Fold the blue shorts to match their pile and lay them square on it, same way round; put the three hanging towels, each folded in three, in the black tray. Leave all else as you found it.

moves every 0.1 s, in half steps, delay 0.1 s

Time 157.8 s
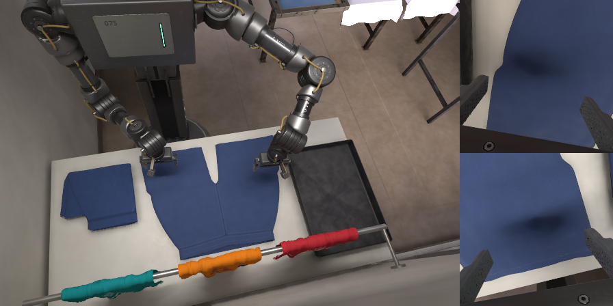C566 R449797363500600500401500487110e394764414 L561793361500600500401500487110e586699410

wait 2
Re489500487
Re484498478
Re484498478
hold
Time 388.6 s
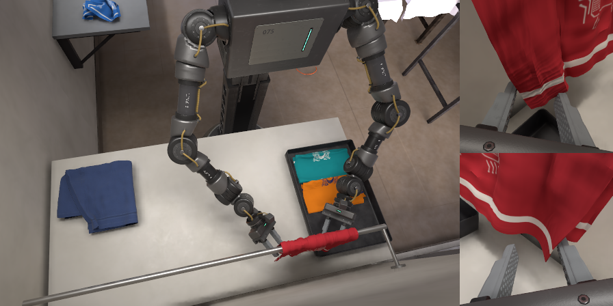C566 R567790279563534430447454429046e477736358 L613787287466535413425545548044e662727393

R501500501
hold
hold
hold
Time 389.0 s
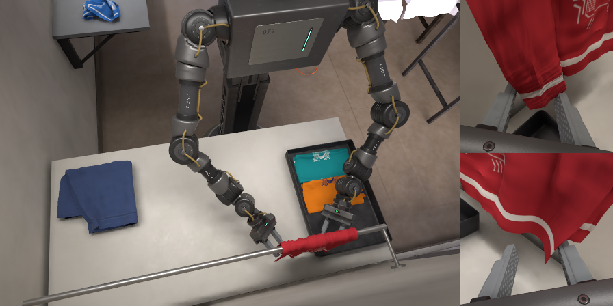C566 R567791279563534430447454429046e477737358 L613787287466535413425545548044e661727393

hold
hold
hold
R499498499500500500493 L500498503500500500497
R499498499500500500485 L500498508500500500495
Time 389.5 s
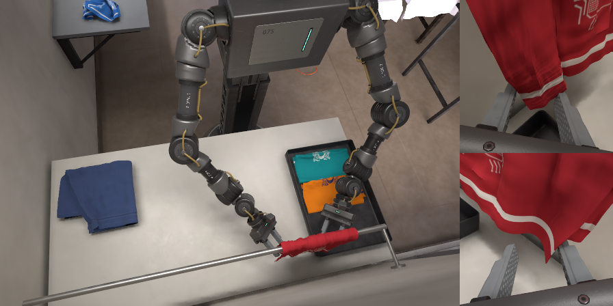C566 R567791279563534430447454429046e477737358 L613787287466535413425545548044e661727393

R497498497 L502498510
R497498497500500500487 L500498508500500500490
R497496497 L502498504500500500490
R497496497500500500492 L501500501500500500490
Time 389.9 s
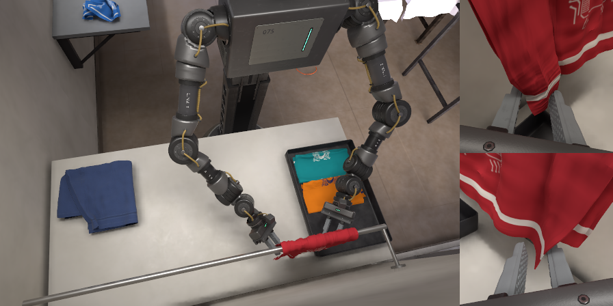C566 R567790278563534430447454429023e477736358 L613787288466535413425545548029e663726394

L503500500500500500490
R499498499500500500494 L501500499500500500490
R497498497 L501498499500500500490
R497496497500500500495 L501498499500500500494
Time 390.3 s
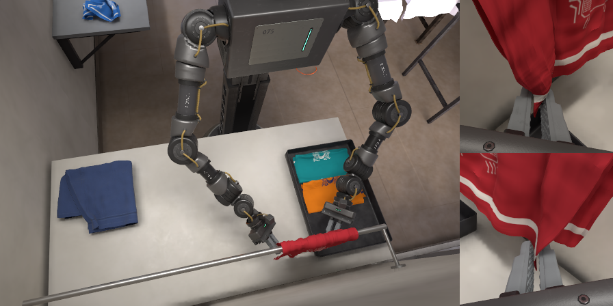C566 R566790278563534430447454429008e477736357 L613787288466535413425545548009e663726394

R496496499 L503498500
L503498500500500500495
R499498499
hold
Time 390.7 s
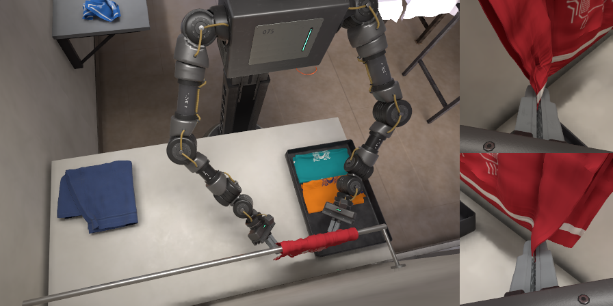C566 R566789277563534430447454429002e476736357 L614786288466535413425545548003e663726394

hold
hold
hold
hold
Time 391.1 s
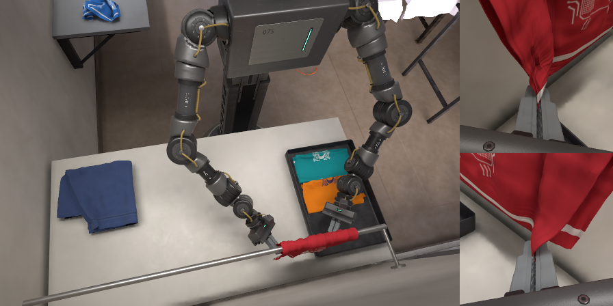C566 R566789277563534430447454429002e476736357 L614786288466535413425545548003e663726394

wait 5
R500500503 L500500500500500500510
R499498507e496496496 L501498499500500500517
R498498509 L503498500
R498496509 L503496500500500500525
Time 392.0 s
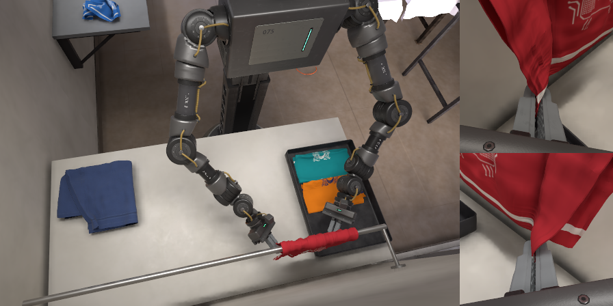C566 R566789278563534430447454429002e476735357 L614786288466535413425545548012e663726394

R498498511 L503496500
R498496514 L504496498500500500504
R498496514 L506496503
R499494516 L506496505500500500505
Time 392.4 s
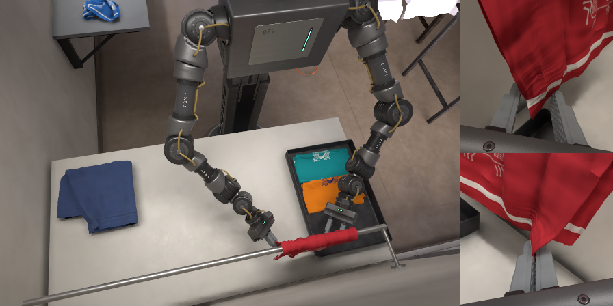C566 R565788280563534430447454429002e473735357 L615786288466535413425545548034e664726394

R498496514 L508494510
R498496514 L509494511500500500505
R498496514 L512494514
R499496516 L511494512
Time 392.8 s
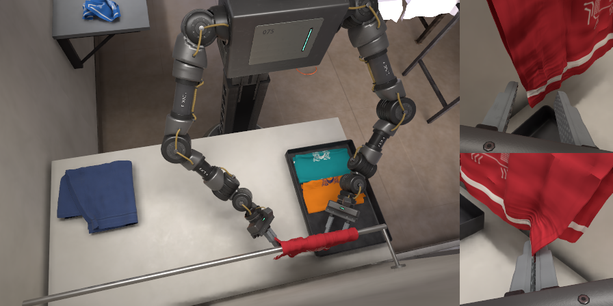C566 R565787283563534430447454429002e471735358 L616784290466536413425545548044e666725395

R498496514 L512494511
R498496514 L512494511
R498496511 L513494509
R499498510 L512494508
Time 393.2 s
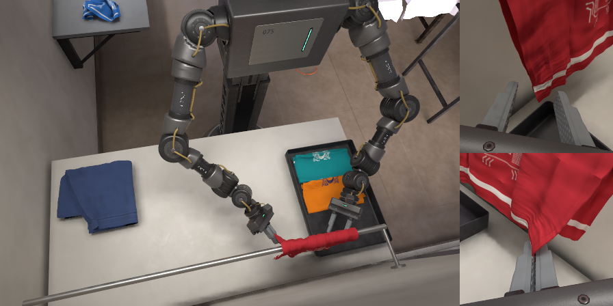C566 R565787286563534430447454429002e469736359 L619783292466536413425545548044e670724397

R499498507 L512494508
R500498506 L507496507
L503498503
hold
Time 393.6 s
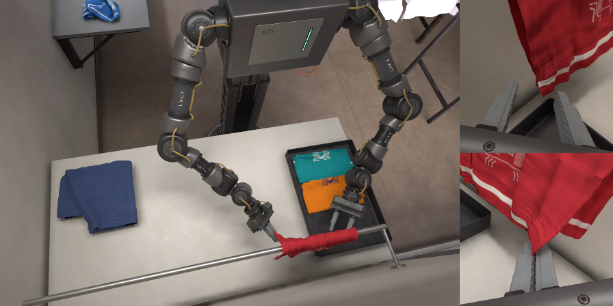C566 R564786288563534430447454429002e468736359 L621782293466536413425545548044e672723399

hold
L499500499
L497502497
L494504495
L491506495
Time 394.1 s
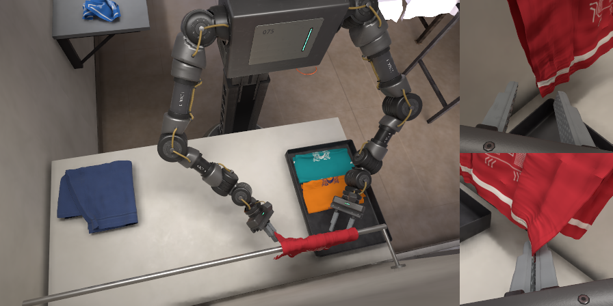C566 R564786288563534430447454429002e468736360 L621783293466535413425545548044e672723398

L490506493
L490504496
L487504496
L486506498
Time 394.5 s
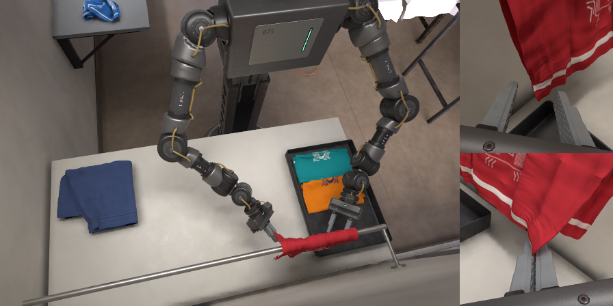C566 R564786288563534430447454429002e468736359 L619784292466536413425545548044e670724397

L484506497
L486506495
L487506496
L487506496
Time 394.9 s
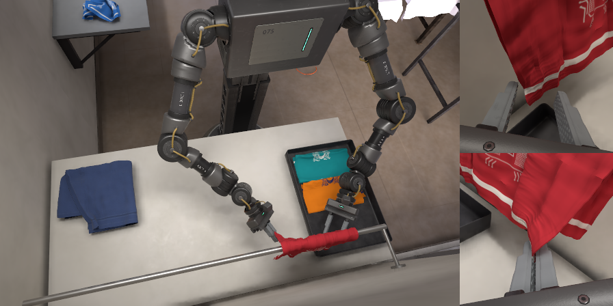C566 R564786288563534430447454429002e468736359 L615785291466535413425545548044e667725396

L489504498
L490504496
L491504495
L493504493
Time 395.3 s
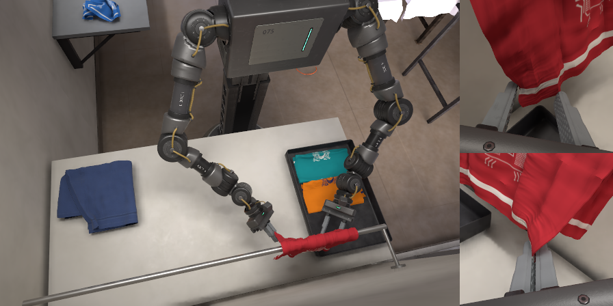C566 R564786288563534430447454429002e468736359 L613786290466535413425545548044e665727395

L494502495
L497502495
hold
hold
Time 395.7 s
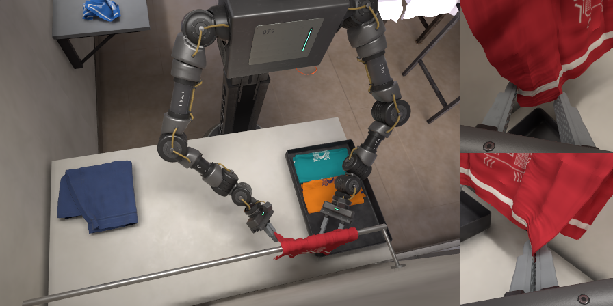C566 R564786288563534430447454429002e468736359 L612787289466535413425545548044e663727394

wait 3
L500500500500500500490
L501498499500500500490
L503498500500500500490
L503498500
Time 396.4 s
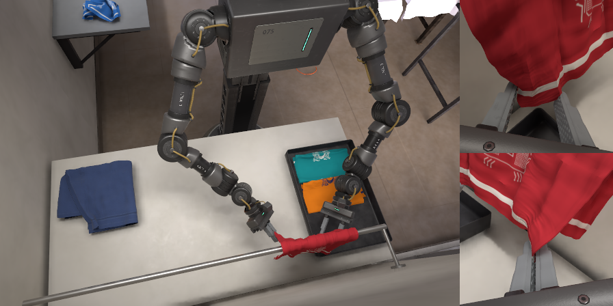C566 R564786288563534430447454429002e468736359 L612787289466536413425545548044e663727394

L503498500
hold
L503498500
L503498500500500500490
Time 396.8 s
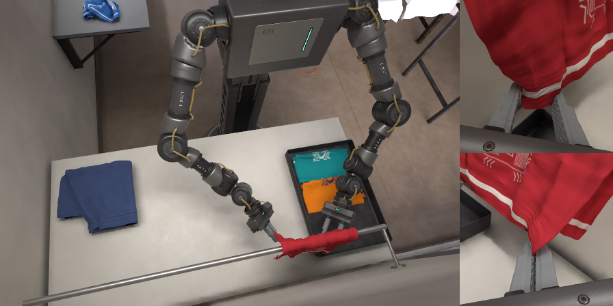C566 R564786288563534430447454429002e468736359 L613786288466535413425545548034e663727394

L503498500500500500490
L500498500500500500490
L500498500500500500490
L500500500500500500490
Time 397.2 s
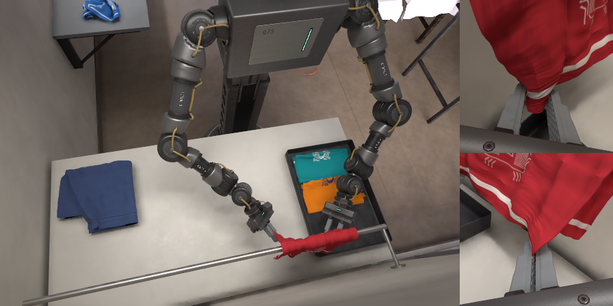C566 R564786288563534430447454429002e468736359 L613786288466536413425545548024e663727394

L500500500500500500490
L500500500500500500493
L500500500500500500494
hold
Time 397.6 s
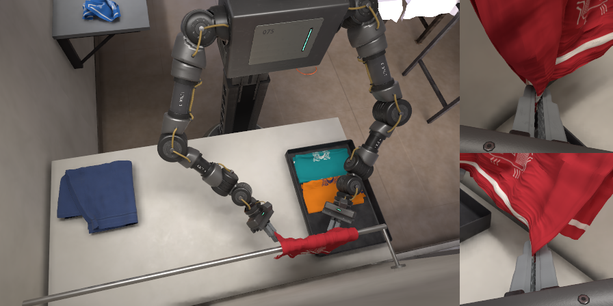C566 R564786288563534430447454429002e468736359 L613786288466535413425545548005e663727394

L499500501500500500495
hold
hold
hold
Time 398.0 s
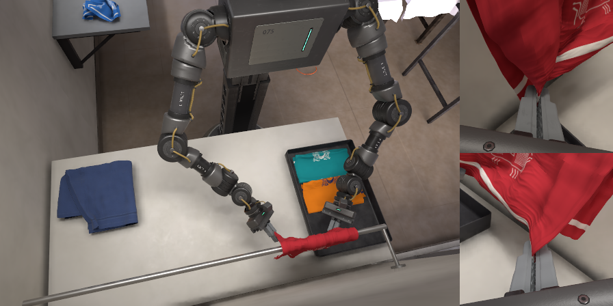C566 R564786288563534430447454429002e468736360 L613786288466535413425545548003e663727394

hold
hold
hold
hold
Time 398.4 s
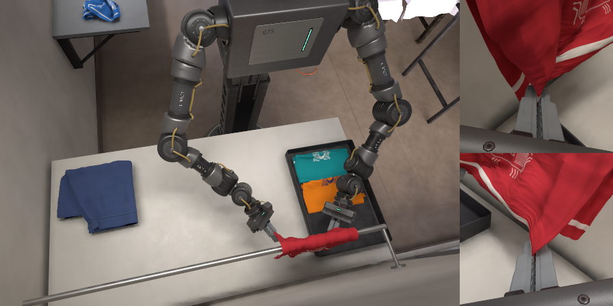C566 R564786288563534430447454429002e468736360 L613786288466535413425545548003e663727394

hold
hold
hold
hold
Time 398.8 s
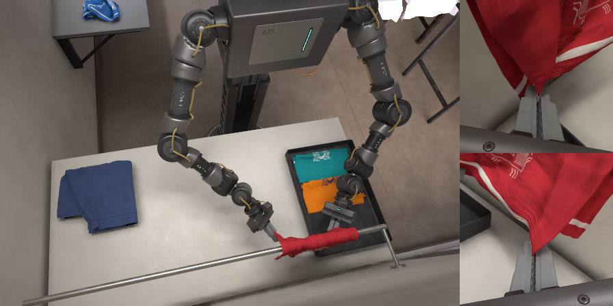C566 R564786288563534430447454429002e468736360 L613786288466535413425545548003e663727394

hold
hold
hold
hold
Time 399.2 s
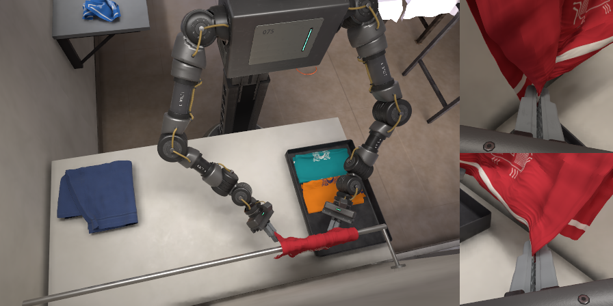C566 R564786288563534430447454429002e468736359 L613786288466535413425545548003e663727394

hold
hold
hold
R495494503 L496494510e510490498
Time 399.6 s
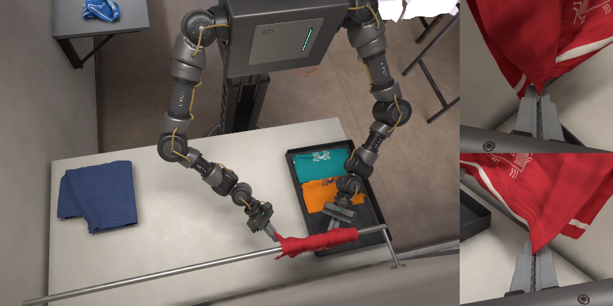C566 R564786288563534430447454429002e468736359 L613786288466535413425545548003e663727394

R489486509503500500500 L491488519503500500500e519486503
R485480514 L487480526504500501500e525486509
R484478515504500501500 L483476531504500501500
R482476517504500501500 L481476536504500501500
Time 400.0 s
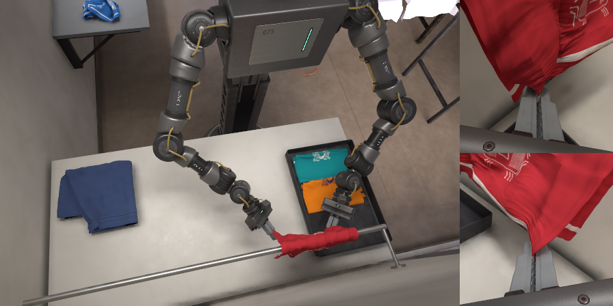C566 R562783290563535431447455428002e464735359 L611783292466537414424544548003e667725395

R481474518504500501500 L479476538504500501500
R480474519504500501500 L478476539504500501500
R477474520506500500500 L478474539504500501500
R477478520506500500500e466478496 L477476538504502501500
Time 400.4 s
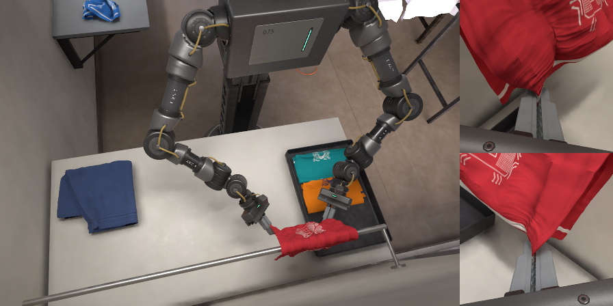C566 R558778293563538432447457427002e458732360 L607778301466540415424542550003e672722398

R477482522506500503500e467478497 L478480537507502501500e516486503
R476484521506500503500 L475484537507500501500e511488502
R474484523504500501500 L473486533506500503500e506494503
R472486526506500500500 L472488531504500501500e503498503
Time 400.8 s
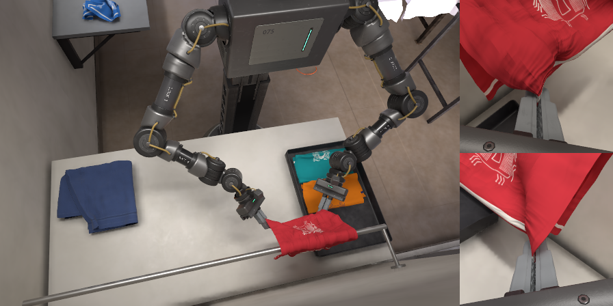C566 R553774298562542434447460425002e450727360 L602774308465543417424539552003e675720400

R467486527507500501500 L469486531504500501500
R466486529507500501500 L469486531507500501500
R465488530 L468488530507500501500
R463488532504500501500 L466488529507500501500
